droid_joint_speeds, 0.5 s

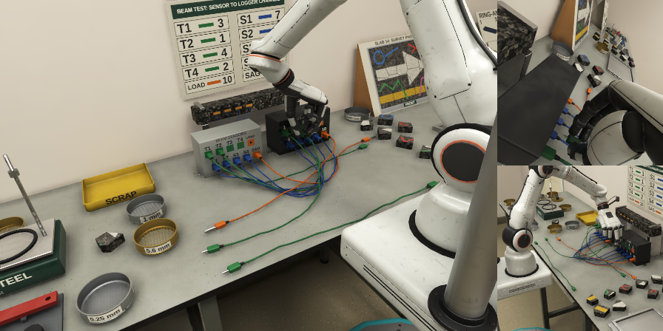R joints -14 23 103 -62 82 102, 599 -6 98, 3 0 -100, -4 -100 0, 9, tips 21 51 176, 33 81 178, 9 81 177, -15 61 79, -31 60 72. Torso joints 468. Base. Camera -234 552 539, 80 -34 -49, -44 -90 -9

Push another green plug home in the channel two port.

[0.00, 0.02, -0.02, 0.00, -0.02, -0.01, 1.00, 0.000, 0.000, 0.000, 0.000, 0.000, 0.000, 0.000, 0.000, 0.000, 0.000, 0.000, 0.000, 0.000, 0.000, 0.000, 0.000, 0.000, 0.000, 0.000]
